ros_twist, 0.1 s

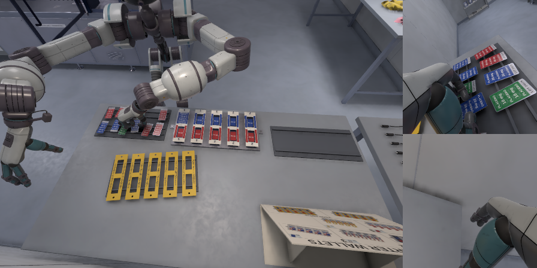R 949 -356 160, -1 0 -100, 86 -51 0, 119, tips 21 -14 152, 30 130 154, 6 130 155. L 696 -95 19, 0 0 -100, 0 100 0, 15, tips 24 -33 133, 26 -82 135, 9 -54 82. Base. Camera 1284 214 761, -57 2 -82, 8 100 -3

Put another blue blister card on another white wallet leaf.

right_twist: {linear: {x: 0.000, y: 0.000, z: 0.000}, angular: {x: 0.00, y: 0.00, z: 0.00}}
right_gripper: {position: 0.119}
right_thumb: {thumb_x: 0.000, thumb_y: 0.000, thumb_z: 0.000}
right_index: {index_x: 0.000, index_y: 0.000, index_z: 0.000}
right_middle: {middle_x: 0.000, middle_y: 0.000, middle_z: 0.000}
left_twist: {linear: {x: -0.001, y: 0.089, z: 0.145}, angular: {x: 0.00, y: 0.00, z: 0.96}}
left_gripper: {position: 0.011}
left_thumb: {thumb_x: 0.000, thumb_y: 0.000, thumb_z: 0.000}
left_index: {index_x: 0.000, index_y: 0.000, index_z: 0.000}
left_middle: {middle_x: 0.000, middle_y: 0.000, middle_z: 0.000}
cmd_vel: {linear: {x: 0.000, y: 0.000}, angular: {z: 0.00}}
